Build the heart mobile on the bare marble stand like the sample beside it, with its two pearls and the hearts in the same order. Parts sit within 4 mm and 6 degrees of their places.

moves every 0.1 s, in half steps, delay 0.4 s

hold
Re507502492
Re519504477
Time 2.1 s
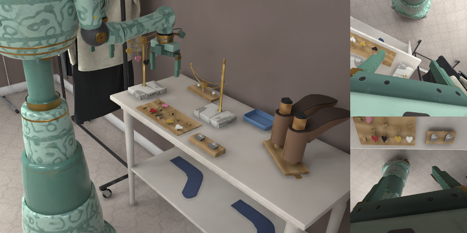C529 R491645598500600500580500440110e433592554 L421643644501600501420500560110e348583645

Re524504470
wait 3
R498498501
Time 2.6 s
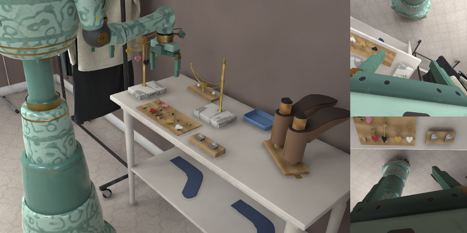C529 R491645598500600500580500440110e434592552 L421643644501600501420500560110e348583645

B501500497
B503500491
B506500482
B509499473
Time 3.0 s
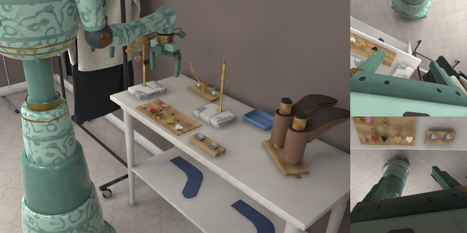C529 R491646597500600500580500440110e436593550 L421643644501600501420500560110e348583645

B512499464
B514499456
B516498449
B519498443
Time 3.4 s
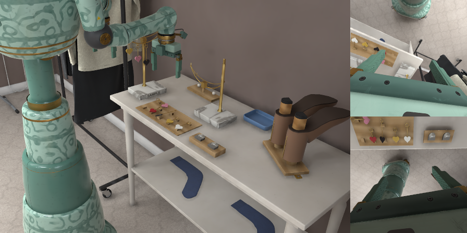C529 R493645595500600500578500437110e436592549 L424643643501600501422500562110e351583647

B521498436
B523498430
B525497425
B526497422
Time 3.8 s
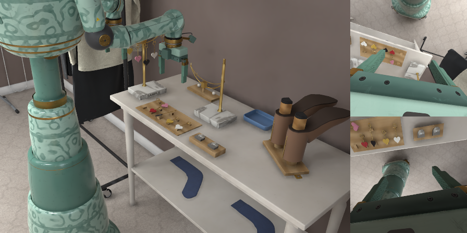C529 R500645583500600500569500428110e438592546 L438643641501600500431500572110e365583654

B526496419
B527496415
B528496414
B527497416
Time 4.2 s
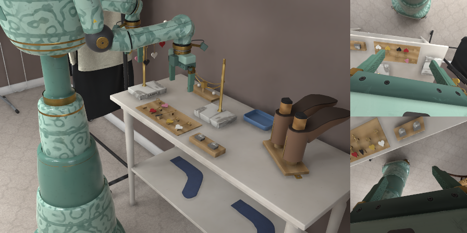C529 R508645564500600500553500415110e439592541 L459643633501600500447500585110e389583661

B527497416
B527497417
L497498499 B527497419
B525497423
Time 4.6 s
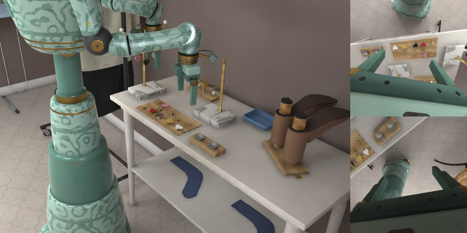C529 R511645539500600500530500405110e439592534 L481643618501600500470500595110e419583662

B524497427
B522497433
B520498439
B518498445
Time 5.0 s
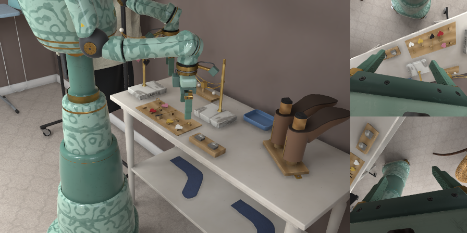C529 R508645513500600500504500400110e436592526 L500643597501600500496500600110e456583655

B516499452
B513499460
B510499468
B508499476
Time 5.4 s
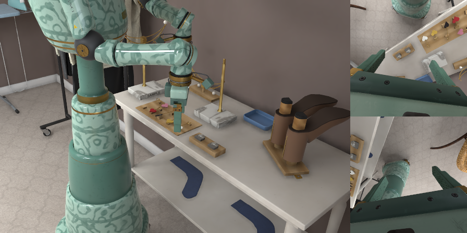C529 R502645496500600500485500401110e434592522 L509643580501600500515500599110e476583645

B505500485
B502500493
hold
hold
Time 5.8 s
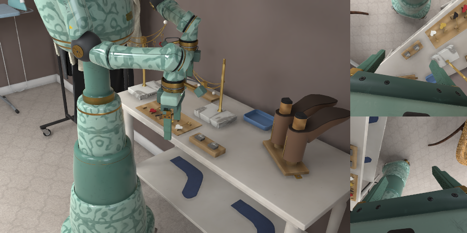C529 R498645488500600500476500403110e432592520 L513643571501600500524500597110e485583639

hold
hold
hold
hold
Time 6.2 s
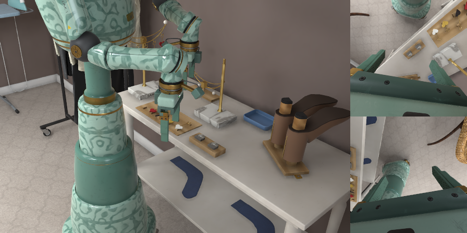C529 R496645486500600500474500403110e432592520 L513643569501600500526500597110e488583637

R498502501
R498508501e500508500 Le503508501
R500512500e500514500 L500498500e504514502
R500516500e499520498 Le504518502
R500518500e500520500 Le504518502
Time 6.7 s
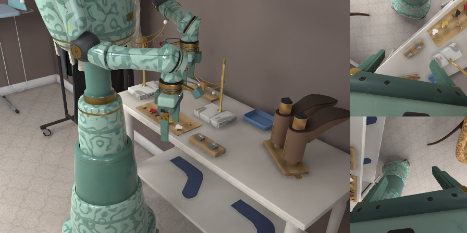C529 R497645486500600500474500403110e432592520 L513643569501600500526500597110e488583637

R498524501e500524500 Le505522501
R500526500e500528500 Le505524501
R500530500e500532500 Le507528500
R500534500e500536500 L500498500e510530501
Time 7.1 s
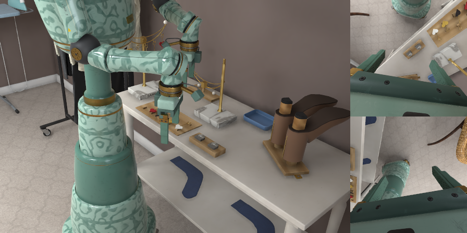C529 R496649486500600500474500403110e432596520 L513642569501600500526500597110e489586637

R500538500e500538500 Le512532500
R500538500e499540498 Le513532499
R500540500e500542500 L500498500e513532499
R498542501e500542500 Le515532498
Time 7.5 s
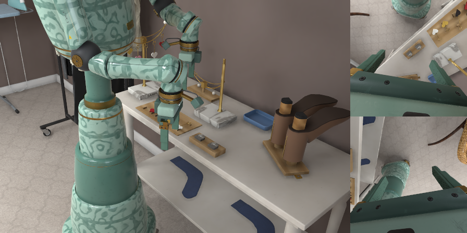C529 R496655486500600500474500403110e432603520 L513642569501600500526500597110e490592638

R498544501e501542502 Le517532497
R500544500e501542502 Le520530498
R500546500e501544502 L500500500e522528499
R500546500e500544500 Le525524499
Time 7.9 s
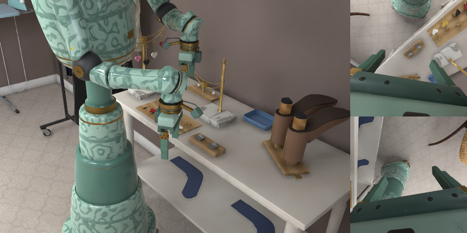C529 R497662486500600500474500403110e432609520 L513642569501600499526500597110e492597638

R498546501e501544502 Le527522498
R500544500e501544502 Le530520499
R500544500e500544500 Le532516500
R500542500e500544500 Le535512501
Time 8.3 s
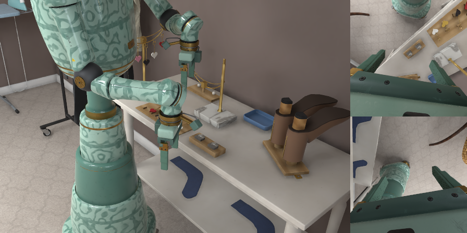C529 R496673486500600500474500403110e432621520 L513642569501600500526500597110e497605638

R498540501e500544500 L500500500e535510501
R498538501e499544498 Le534510499
R500536500e498544497 L500500500e534508499
R500534500e500544496 Le534506499
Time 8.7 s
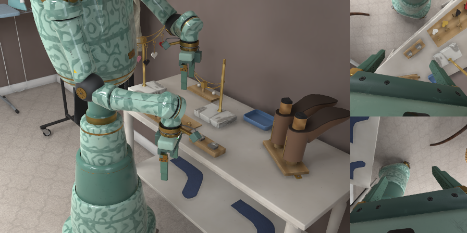C529 R496683486500600500474500403110e432630520 L513642569501600499526500597110e504608638

R500530500e498538497 Le530506499
R500526500e499530498 Le522504499
R499522498e500524500 Le518502499
R499518498e500520500 Le513502499
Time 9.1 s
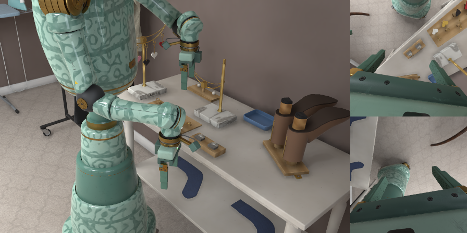C529 R496690486500600500474500403110e432637520 L513642569501600500526500597110e509610638

R500514500e500516500 L500502500
R500510500e500510500 L500502500
R498506501e501506502
Re500502500
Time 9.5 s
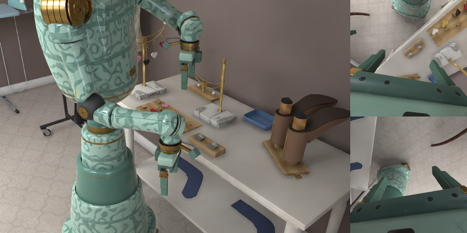C529 R496696486500600500474500403110e432645519 L513642569501600500526500597110e515611637

hold
R500500500
hold
hold
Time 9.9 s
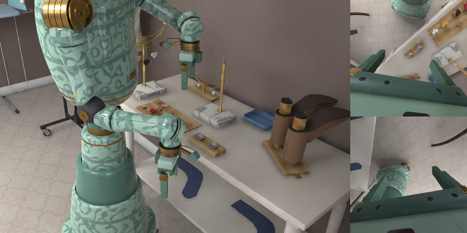C529 R496698486500600500474500403110e432646519 L513643569501600500526500597110e516611637

L504496519499494498460e508488521
L510496541501488497460e515476547
L516508564501486497460e512474572
L520524583500484500476
L523534600500482500500
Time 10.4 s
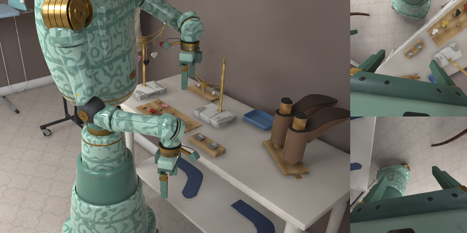C529 R496698486500600500474500403110e432646519 L513642570501600500524500597091e517610639

L526542610501480497500
L528546616501480497500e441524610
L528548616501480497500e431520605
L527548614501480497500e430508598
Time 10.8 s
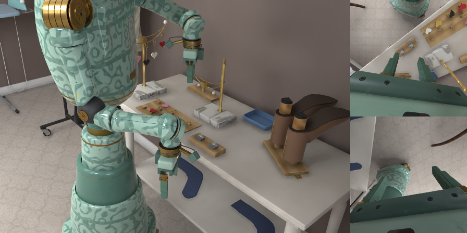C529 R496698486500600500474500403110e432646519 L517645584502600500514500599046e517607651

L527548614502480496500e434494589
L527548614502480496500e437484583
L527546614502478496500e436482574
L528544616502478496500e439476566
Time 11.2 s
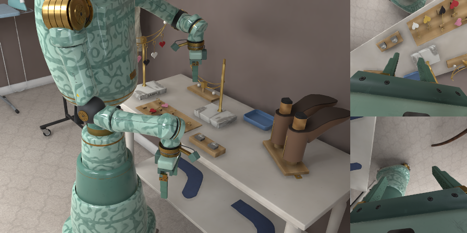C529 R496698486500600500474500403110e432646519 L522655608504600500500500600046e505612674

L527544618501478495500
L527542618503478494500
L524540618503478494500
R500500500 L524536618503478494500
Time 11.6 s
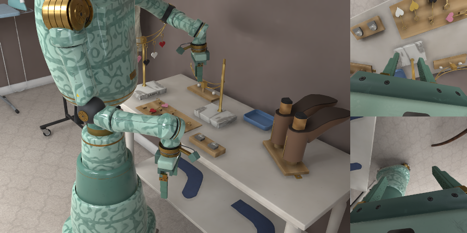C529 R496698486500600500474500403110e432646519 L529666635506600502483499598046e488608695

L522534619503480494500
L522534621502478492500
L519534621504478491500
L519536621504478491500
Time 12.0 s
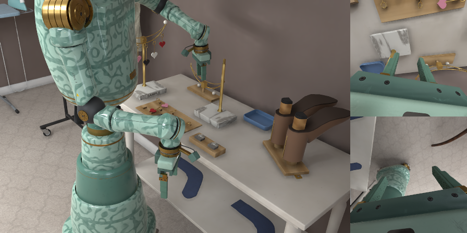C529 R496698486500600500474500403110e432646519 L534675660510599505467498595046e480598705

L518538619502480492500
L514538605503480494500
L512540588503482494500
L507542560503484494500
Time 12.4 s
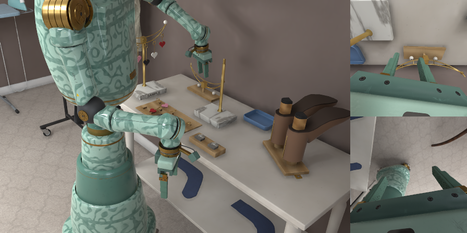C529 R496698486500600500474500403110e432646519 L538681682514599509455498589046e477592709

L504538535501486495500
L501524513
hold
hold
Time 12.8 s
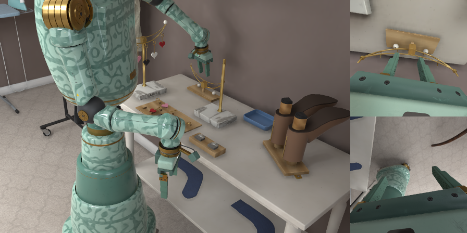C529 R496698486500600500474500403110e432646519 L542689703517598512443500582046e475592709

hold
L499500498
L499504498
L501514497
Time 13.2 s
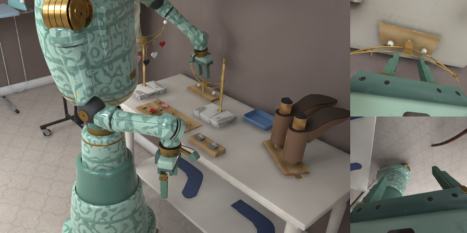C529 R496698486500600500474500403110e432646519 L542694706518597513439500579046e475596708

L503528498502500499500
L502538496
L501542497
L499538498
L500534500
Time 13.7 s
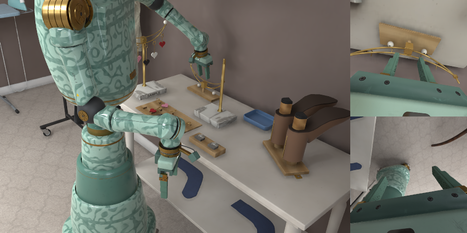C529 R496698486500600500474500403110e432646519 L542695706518597514439500579046e475598707

L500526500
L500520500
L500510500
hold
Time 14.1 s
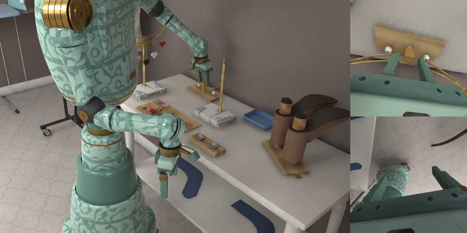C529 R496698486500600500474500403110e432646519 L542703706518597514439500579046e475605704

hold
hold
hold
L500500500499500498460
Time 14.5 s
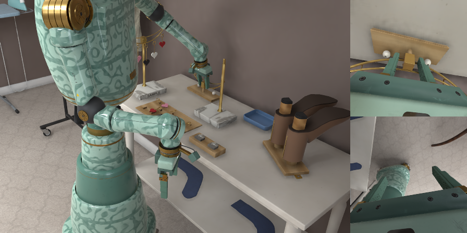C529 R496698486500600500474500403110e432646519 L543708706519597514439500579046e476609701

L500500500499500498460
L500500500500500500468
hold
hold
hold
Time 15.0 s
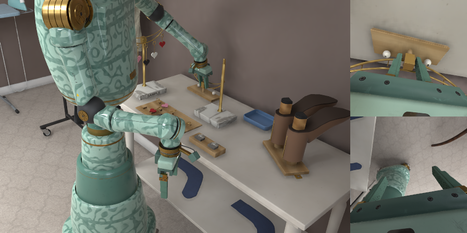C529 R496698486500600500474500403110e432646519 L543708706519597514439501579021e476609701

L500492500
L500480500
L500458500500506500500
L500440496500514500500
L499430487501530497500
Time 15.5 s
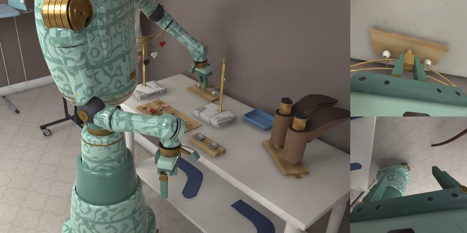C529 R496698486500600500474500403110e432646519 L543708706519597514439501579022e476609701

L499428475500546496500
L501430465501554495500
L499432459501556495500
L499436454501556495500
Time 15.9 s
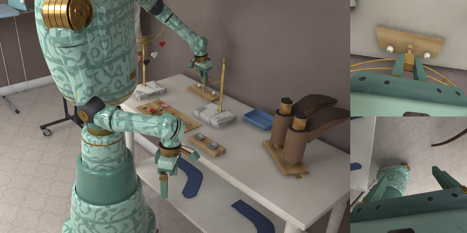C529 R496698486500600500474500403110e432646519 L543697704521597512449500586022e475599707

L498436453503556494500
L499434450503554494500
L499436447506554494500
L501434446506556494500
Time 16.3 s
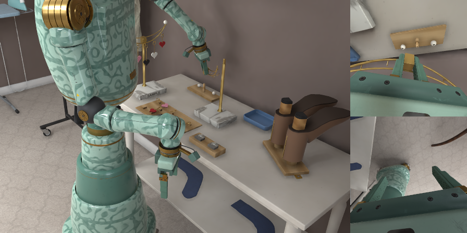C529 R496698486500600500474500403110e432646519 L542684697528596505481500598022e474587711

L502434443506554494500
L505434444506552494500
L508434442508554493500
L512432440506552494500
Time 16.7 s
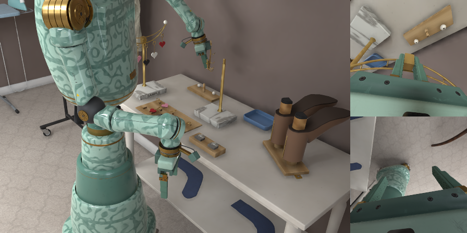C529 R496698486500600500474500403110e432646519 L542671687532595497521496598022e476573713

L513430439507550496500
L520432442508548498500
L523438443508546498500
L523448452506540499500
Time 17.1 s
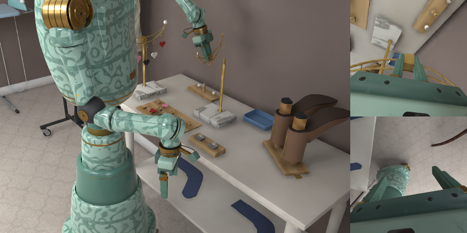C529 R496698486500600500474500403110e432646519 L544655673533594488560489579022e477562712

L522458462504534500500
L520466467504532502500
L520472470505534504500
L520476470506540506500
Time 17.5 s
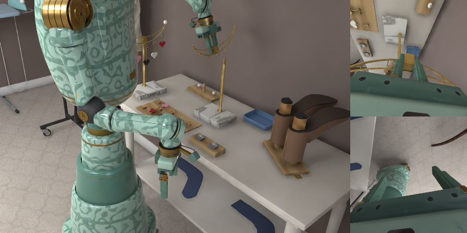C529 R496698486500600500474500403110e432646519 L547644663530594484581484557022e477564712

L521478469506548506500
L518480471506554506500
L511486475506556506500
L509490479507556508500
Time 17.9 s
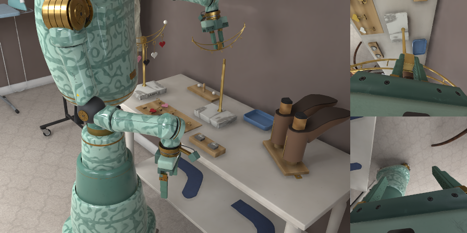C529 R496698486500600500474500403110e432646519 L552637656523595480592485535022e479585710

L506494483505556509500
L505498485502556508500
L504502486502556508500
L504506486502556508500
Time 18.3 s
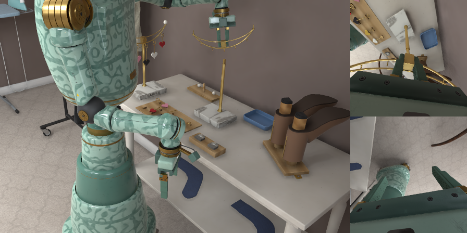C529 R496698486500600500474500403110e432646519 L555634651510597477599489496022e489594702

L503508489501554506500e532514463
L502514492501550506500
L500520493500542504500
L500526496500532504500
